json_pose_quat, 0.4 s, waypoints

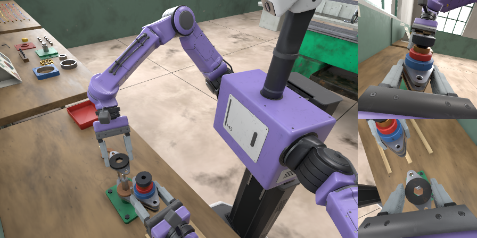R 529 -47 201, 0 57 -82, 100 0 0, 58. L 489 94 197, 28 -96 0, -96 -28 0, 58. Base. Camera 566 435 718, -33 -71 -62, -92 39 4
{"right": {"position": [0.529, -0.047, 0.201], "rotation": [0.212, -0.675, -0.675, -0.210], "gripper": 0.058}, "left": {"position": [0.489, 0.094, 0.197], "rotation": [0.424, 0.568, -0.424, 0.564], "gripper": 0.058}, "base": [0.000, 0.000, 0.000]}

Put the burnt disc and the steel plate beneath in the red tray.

{"right": {"position": [0.553, -0.214, 0.212], "rotation": [0.176, -0.772, -0.563, -0.238], "gripper": 0.048}, "left": {"position": [0.488, 0.093, 0.200], "rotation": [0.424, 0.567, -0.423, 0.566], "gripper": 0.048}}
